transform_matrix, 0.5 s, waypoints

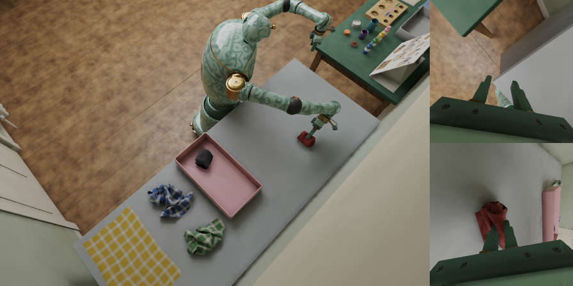R 574 -312 837, -39 -62 -68, -36 -57 74, 12. L 536 305 929, -1 0 -100, 7 -100 0, 42. Base. Camera 157 -1112 2322, -8 40 -91, 98 19 0
right matrix: 0.846 -0.362 -0.392 0.574 -0.534 -0.570 -0.625 -0.312 0.002 0.738 -0.675 0.837; gripper: 0.012
left matrix: 0.997 0.071 -0.006 0.536 0.071 -0.997 -0.003 0.305 -0.006 0.003 -1.000 0.929; gripper: 0.042
base: 0.000 0.000 0.000

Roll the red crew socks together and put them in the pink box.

right matrix: 0.848 -0.381 -0.368 0.581 -0.530 -0.603 -0.596 -0.298 0.005 0.700 -0.714 0.833; gripper: 0.006
left matrix: 0.997 0.071 -0.006 0.536 0.071 -0.997 -0.004 0.305 -0.006 0.004 -1.000 0.930
